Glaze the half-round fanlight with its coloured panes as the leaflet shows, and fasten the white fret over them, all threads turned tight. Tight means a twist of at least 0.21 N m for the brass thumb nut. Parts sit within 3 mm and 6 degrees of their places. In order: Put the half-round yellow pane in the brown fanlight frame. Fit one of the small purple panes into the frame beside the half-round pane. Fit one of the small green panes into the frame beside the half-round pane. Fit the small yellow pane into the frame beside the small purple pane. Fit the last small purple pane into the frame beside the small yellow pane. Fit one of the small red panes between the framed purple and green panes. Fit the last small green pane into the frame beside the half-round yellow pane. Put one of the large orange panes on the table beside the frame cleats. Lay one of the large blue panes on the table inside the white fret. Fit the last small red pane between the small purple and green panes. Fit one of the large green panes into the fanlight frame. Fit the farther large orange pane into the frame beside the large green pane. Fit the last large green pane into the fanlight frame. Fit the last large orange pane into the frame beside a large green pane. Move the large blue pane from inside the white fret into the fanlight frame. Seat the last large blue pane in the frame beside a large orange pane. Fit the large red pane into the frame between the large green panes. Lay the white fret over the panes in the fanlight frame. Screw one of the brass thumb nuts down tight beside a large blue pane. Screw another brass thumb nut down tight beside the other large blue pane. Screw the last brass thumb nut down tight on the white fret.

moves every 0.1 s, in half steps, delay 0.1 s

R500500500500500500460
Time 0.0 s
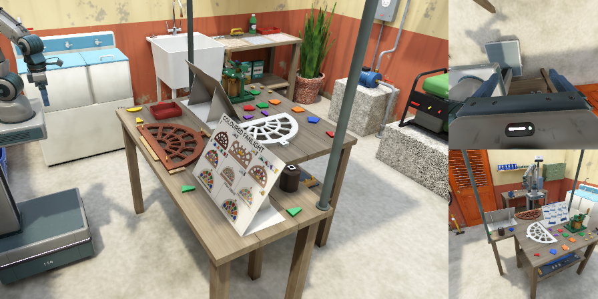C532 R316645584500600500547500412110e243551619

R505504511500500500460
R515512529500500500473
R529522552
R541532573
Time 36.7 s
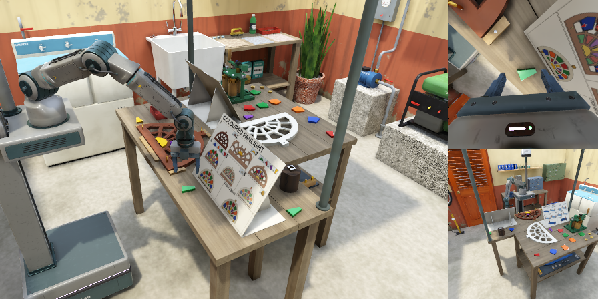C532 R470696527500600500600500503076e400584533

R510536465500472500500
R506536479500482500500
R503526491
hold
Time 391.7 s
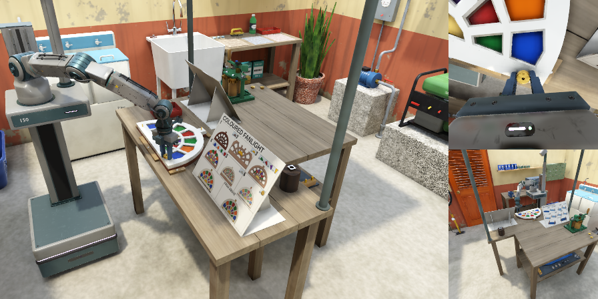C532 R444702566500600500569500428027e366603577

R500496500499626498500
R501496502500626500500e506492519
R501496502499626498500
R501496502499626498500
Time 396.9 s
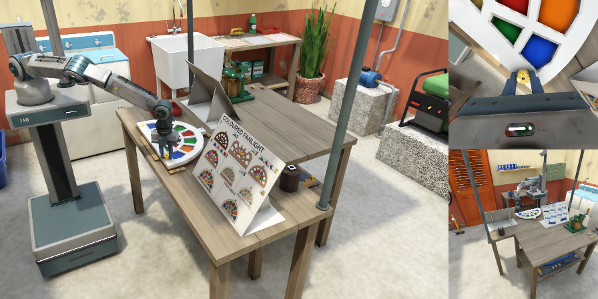C532 R444703566500600500597500475027e364606574

R500496500499626498500
R500496500499626498500
R500496500499626498500
R500496500499626498500
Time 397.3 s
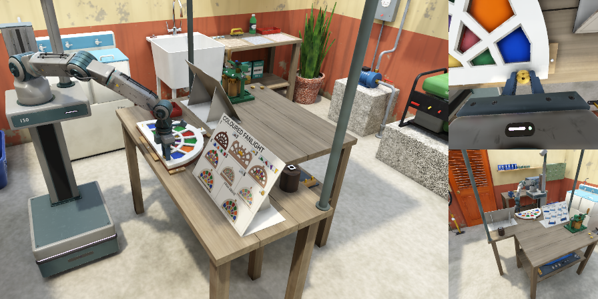C532 R444703566500600500531500405027e366602579

R501496502500626500500e508494519
R501496502500628500500
R501496502499628498500
R501496502499626498500
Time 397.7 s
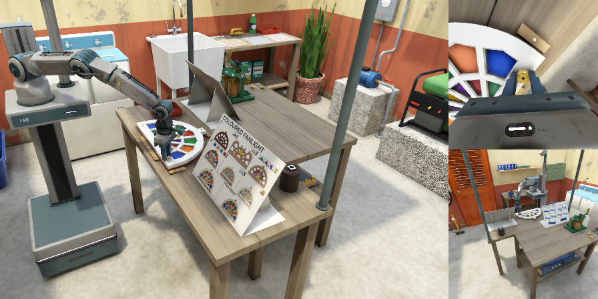C532 R443703566500600500445500416027e368601583

R501496502499626498500
R501496502500626500500
R501496502499626498500
R501496502499626498500
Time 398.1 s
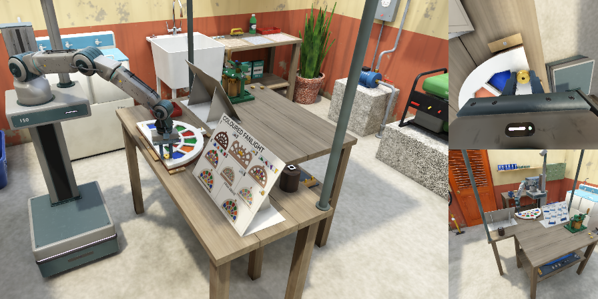C532 R443703566499600500401499489027e370600588

R501496504501626498500
R501496504501626498500
R501496504502626499500
R501496504500626500500
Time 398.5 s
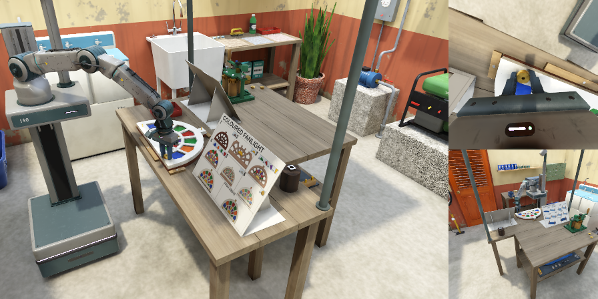C532 R443703566500600500429500571027e372600593

R501496504500626500500
R501496504499610498513
R499496502500528500500
R497496503500438500500e495494483
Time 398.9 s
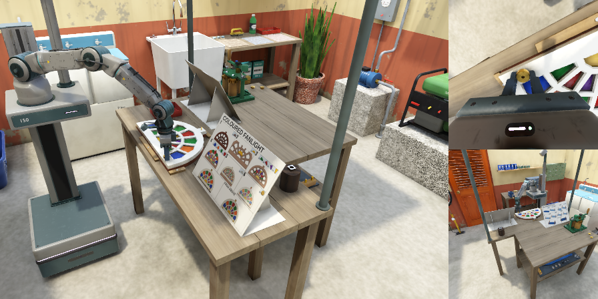C532 R444702566500600500485500599040e373600597

R498502499500386500500
R497502497500374500500
R497498497498372501500
R499498498498374501500
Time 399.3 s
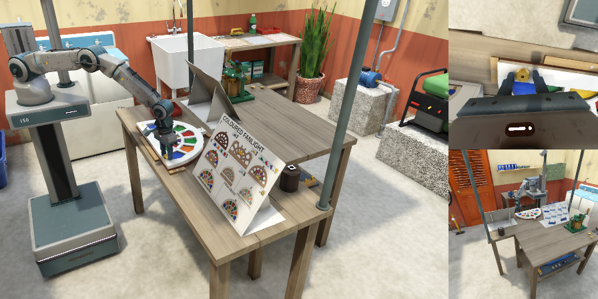C532 R444702566500600500423500564040e372600593

R499500498501374502500
R499500498501374502500
R499500498500374500500
R498502501500374500500
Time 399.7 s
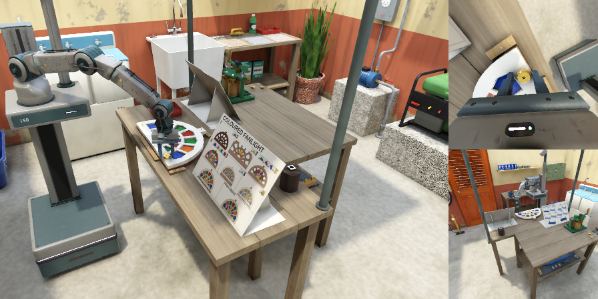C532 R444702566500600500405500470040e370600587

R498502501499374502500
R500500500499374502500
R500500500500374500500e489508470
R498500499500374500500
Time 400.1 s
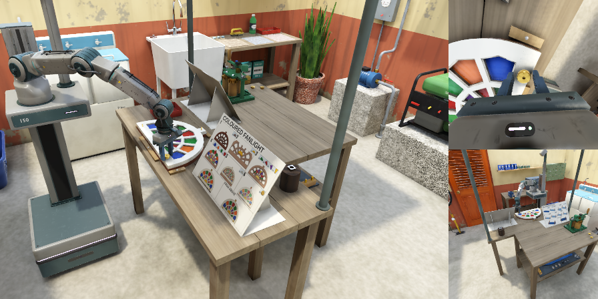C532 R444702566500600500453499412040e368601584

R498500499501374502500
R500500500501372502500
R500500500500374500500
R499500498500374500500
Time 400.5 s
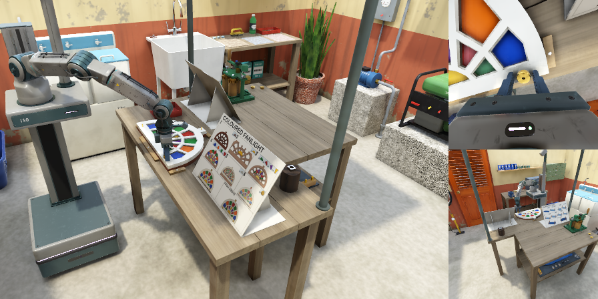C532 R444702566500600500549500413040e366603577

R499500498500374500500
R500502500499374502500
R498500501498374501500
R498500501500374500500
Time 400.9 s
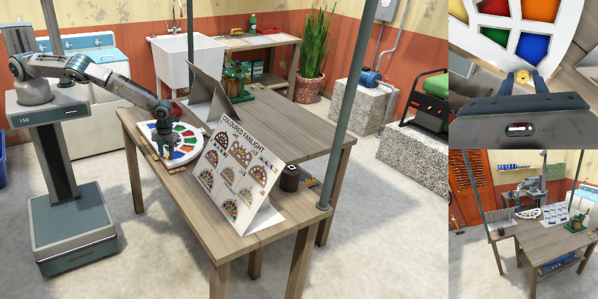C532 R444702566500600500599500484040e365605574

R499500498501374502500e487518479
R499502498501382502500
R499500498500422500500
R498500501500468500500
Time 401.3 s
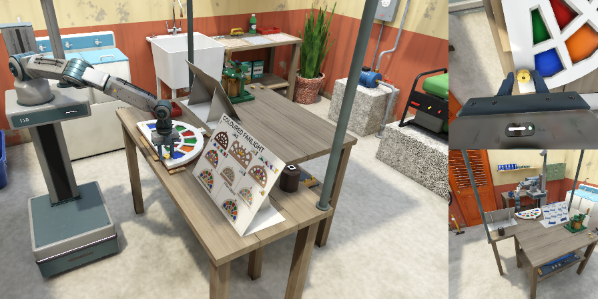C532 R444702566500600500584500554040e363608571

R500498500
hold
R500500500500508500474
R500500500500550500500
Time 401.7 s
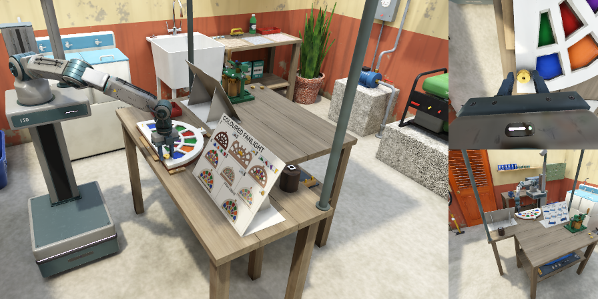C532 R444702566500600500581500558040e363608571

R501498502499596498500
R500498500499622498500
R501498502499626498500
R501498502500626500500
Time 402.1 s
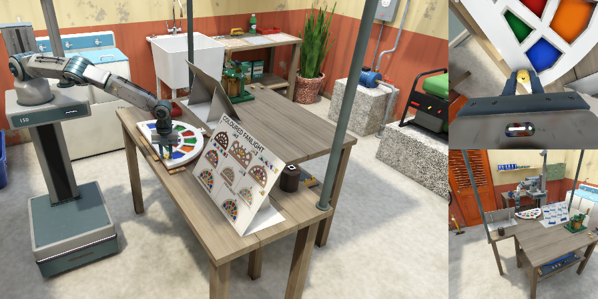C532 R444703566500600500599500486027e364606574

R501498502499626498500
R502498501499626498500
R502498501499626498500
R502498501499626498500
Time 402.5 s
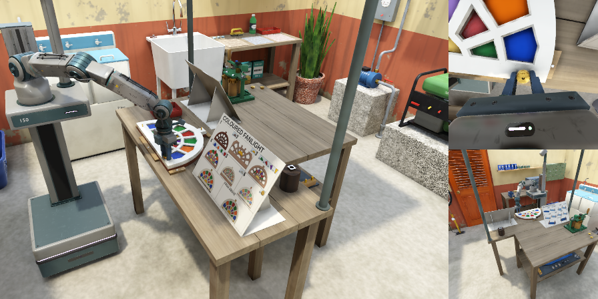C532 R443703566500600500551500414027e366603578

R502498501499626498500
R502498501499626498500e505492515
R502498501499626498500
R502498501499628498500
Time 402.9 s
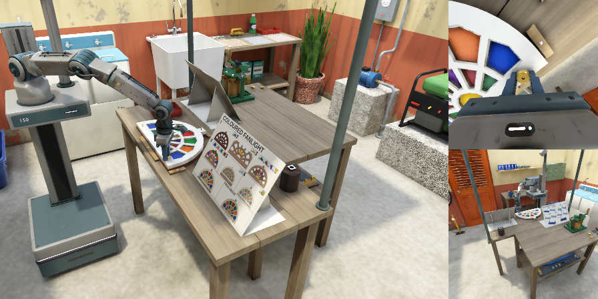C532 R443703566499600500466500406027e368602581

R502498501499628498500
R503498503499626498500
R503498503499626498500
R503496503499626498500
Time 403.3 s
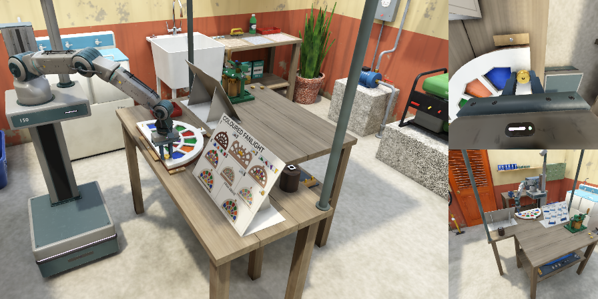C532 R443703566499600500405499468027e370601586

R503496503499626498500
R503496503499626498500
R503496503499626498500
R504496505499626498500
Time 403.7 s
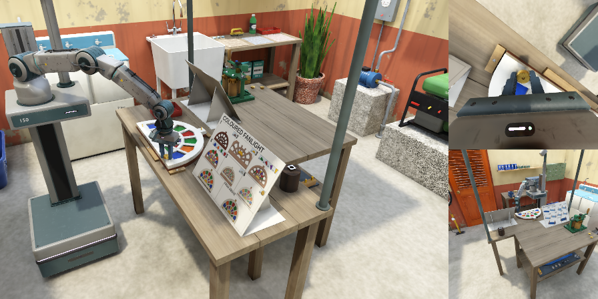C532 R443703566499600500415499553027e371600591

R502496506499626498500
R502496506499626498500
R502496506501610498513
R502496506499528498500
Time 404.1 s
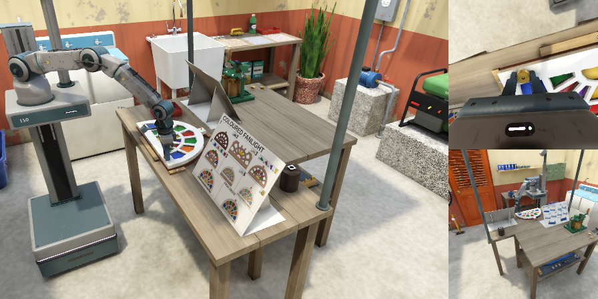C532 R444703566500600500485500599028e373601596

R499498504500438500500
R498502499501384502500
R498502494500374500500
R499498496500374500500
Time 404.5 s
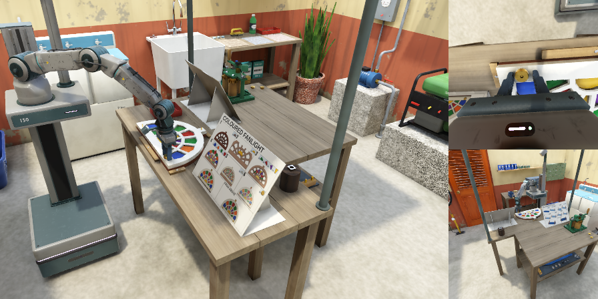C532 R444703566500600500431500572040e372600593

R497498497498374501500e488498468
R498498499498374501500
R499500498500374500500
R500498500501374502500
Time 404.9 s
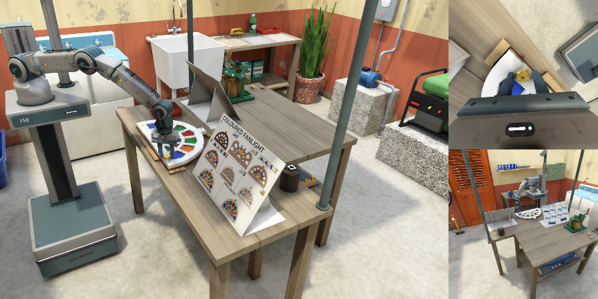C532 R444702566500600500400500503040e370600588

R500502500501374502500
R501502502501372502500
R498502501500374500500
R498500499500374500500
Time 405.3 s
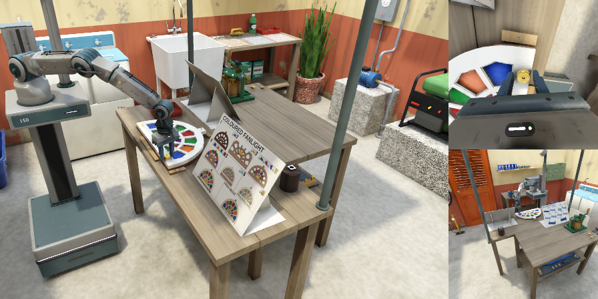C532 R444703566500600500444500417040e368601583

R499500498500374500500
R500500500498374501500
R500500500498374501500
R498500501501374502500
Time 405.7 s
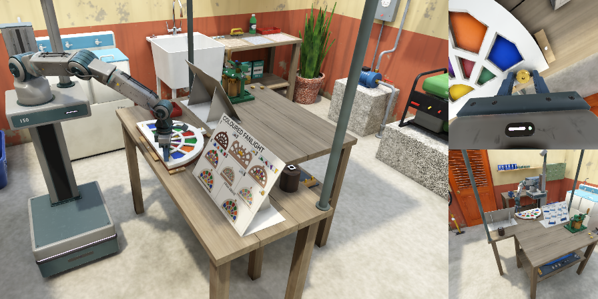C532 R444703566500600500529499404040e366602579

R499500498501374502500
R499502498501374502500
R499500498500374500500e491514478
R498500501500374500500
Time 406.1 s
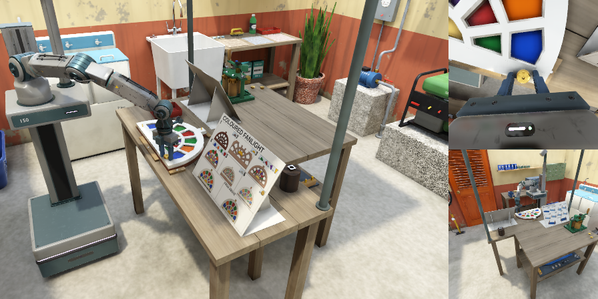C532 R444703566500600500593500462040e365605575

R498500499500374500500
R498500501500372500500
R500500500500382500500
R500500500500424500500
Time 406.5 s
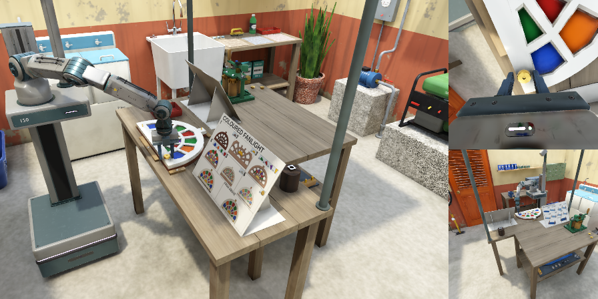C532 R444703566500600500588500547040e363607571

R500500500500468500500
hold
hold
R500500500500550500474
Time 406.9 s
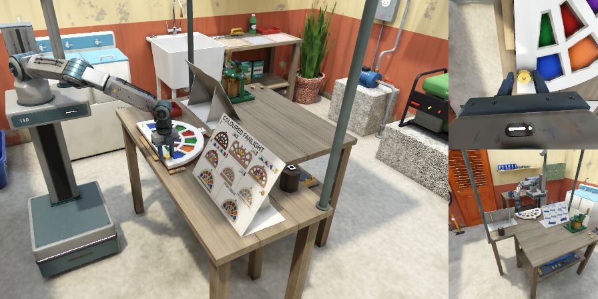C532 R444703566500600500581499559040e363608571

R500500500500600500500e505494509
R501498502500626500500
R500500500500626500500
R500498500500626500500
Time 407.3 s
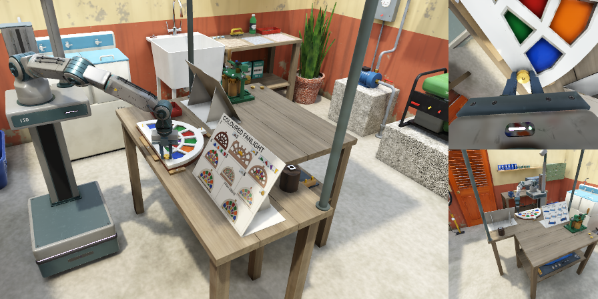C532 R444703566500600501599500486025e364606573

R500498500500628500500
R500498500499628498500
R500498500499626498500
R501498502500626500500
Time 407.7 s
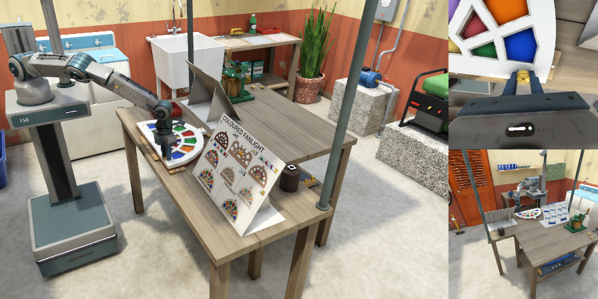C532 R444703566500600501551500414025e366603577

R501498502500626500500
R501498502500626500500e505492517
R501498502500626500500
R501496502499626498500
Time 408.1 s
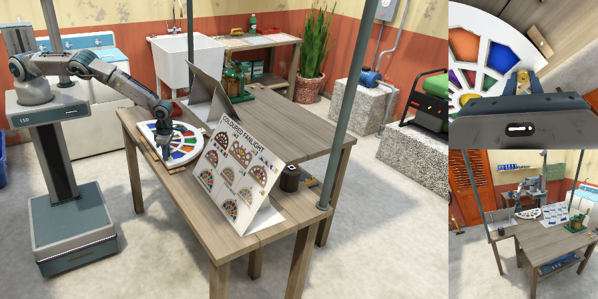C532 R444703566500600500466500406025e368602581

R501496502499628498500
R501496502500628500500
R501496502500626500500
R501496504499626498500
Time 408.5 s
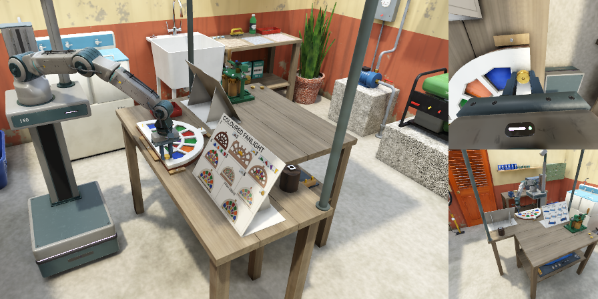C532 R444703566500600500409500458025e369601585

R501496504499626498500
R501496504499626498500
R501496504501626498500
R502496506501626498500
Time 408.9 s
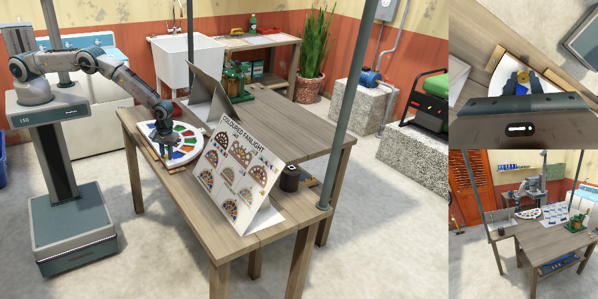C532 R443703566500600500415500553025e371600591

R502496506501626498500
R502496506499626498500
R502496506500610500515
R502496506500528500500e499498502
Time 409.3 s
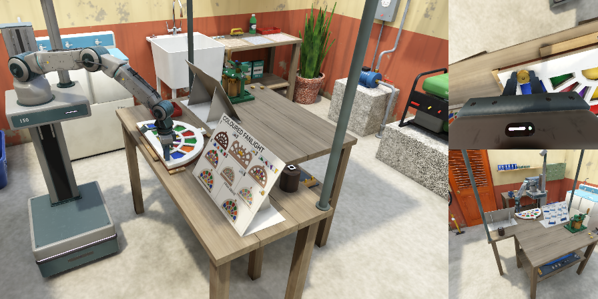C532 R444703566500600500485500599040e373601596

R498498501500438500500
R498500494500386500500
R499500496500374500500
R499498496500372500500
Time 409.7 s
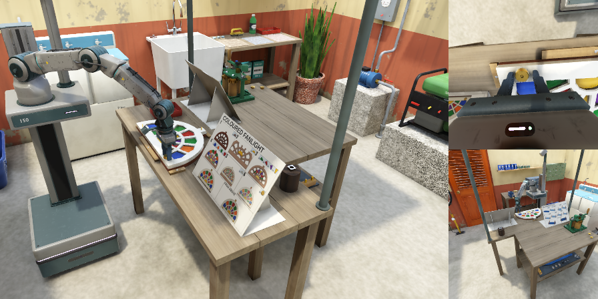C532 R444703566500600500431500572040e372600592

R498498499500374500500
R497500497498374501500
R500500500500374500500
R500500500500374500500
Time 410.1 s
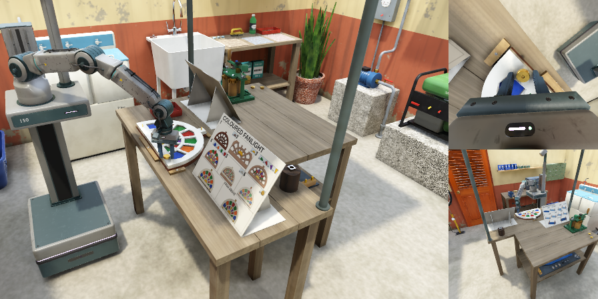C532 R444703566500600500400500492040e370600588

R500502500500374500500
R500502500498374501500
R500500500499374502500
R499500498501374502500e489512472
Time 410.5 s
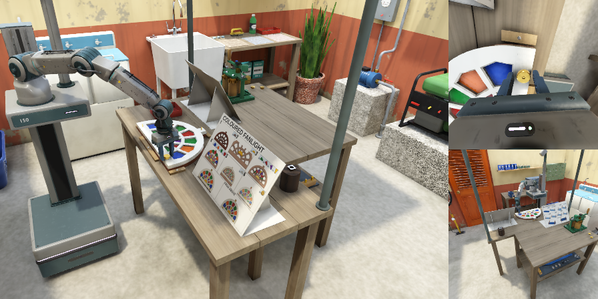C532 R444703566500600500444500417040e368601583

R498500499501374502500
R498500499500374500500
R498500501500382500500
R500500500500422500500
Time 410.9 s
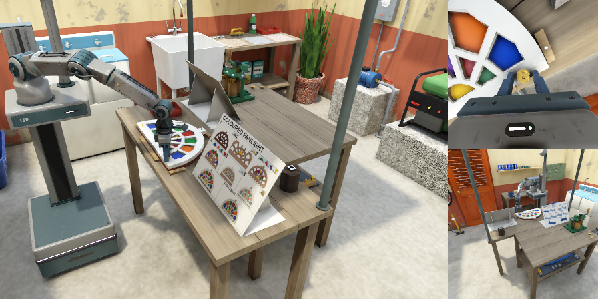C532 R444703566500600500527500404040e366603578

hold
hold
hold
R498500501500550500474
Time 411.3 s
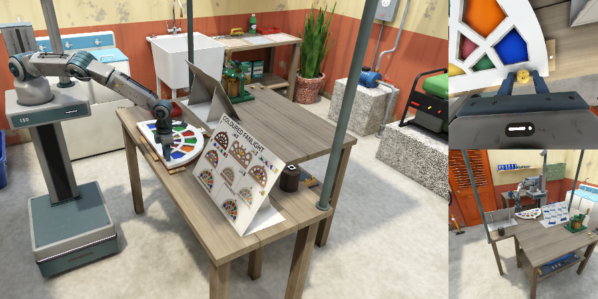C532 R444703566500600500540500408040e366603578

R498500501500598500500
R501498502500624500500
R501498502500626500500
R501498502500626500500
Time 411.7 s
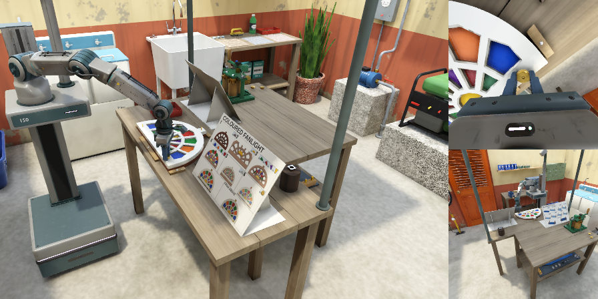C532 R443703566500600500465500406025e368601582

R501498502500626500500e508496519
R500500500500500500500
hold
hold
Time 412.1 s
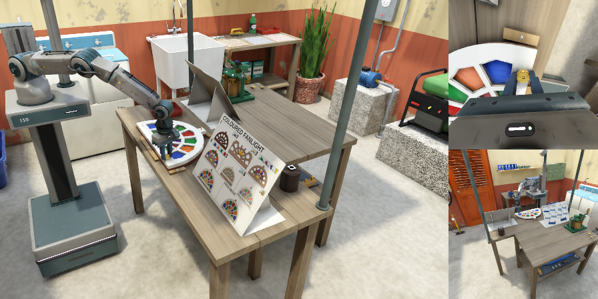C532 R443703566500600500445500417025e368601582

hold
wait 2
R500498500500506500500
R500498500500512500500
R500496500500516500500
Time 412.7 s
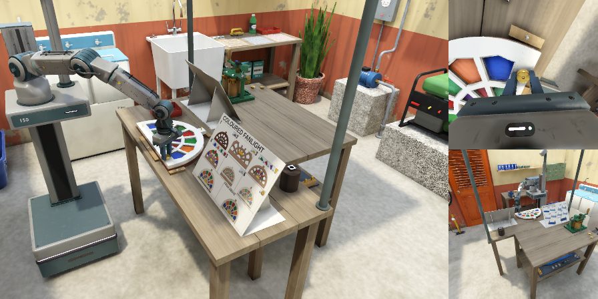C532 R443703566499600500444500417025e368601583

R500496500500518500500
hold
hold
hold
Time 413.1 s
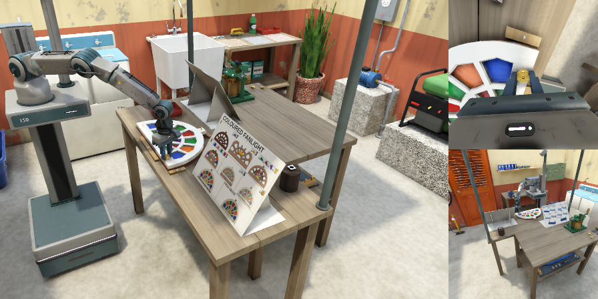C532 R443703566499600500437500422025e368601583

R500496500500502500515
hold
hold
R498502501
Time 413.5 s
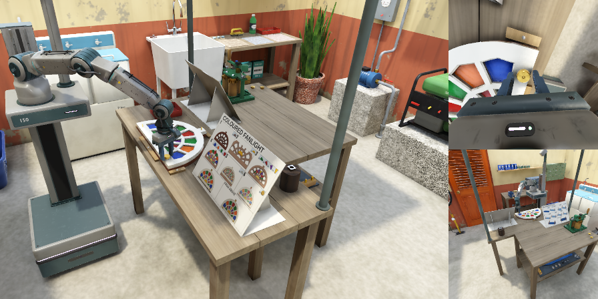C532 R444702566499600500436500423040e368601583

R496492501
R492472502
R477454507500496500500
R450452515500486500500
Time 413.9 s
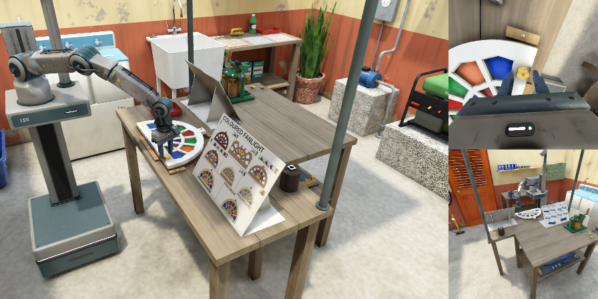C532 R442698567499600500437500422040e367595583

R424462525500476500510
R407476531500468500500
R399486533500464500500
R400492535500460500500
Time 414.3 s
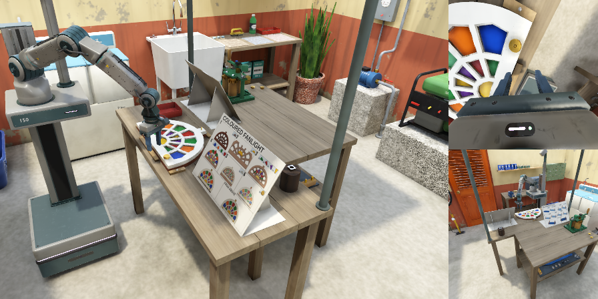C532 R425692573500600500454500411050e358576582

R400496535501460502500
R402498534501460502500
R405498531501464502500
R411496530501468502500
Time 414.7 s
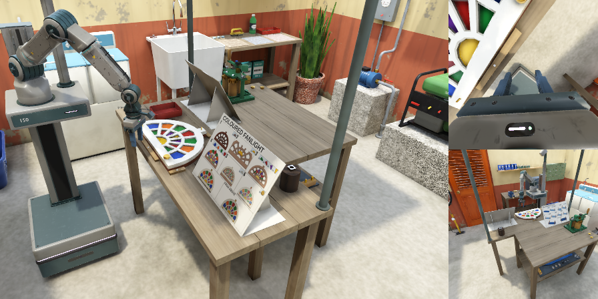C532 R405691580500600500480500402050e349563582

R418498527501474502500
R430498524501480502500
R449498518500488500500
R475498508
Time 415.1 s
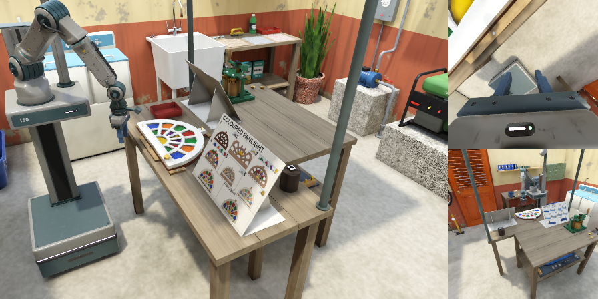C532 R390690585500600500495500400050e343556583

hold
hold
hold
hold
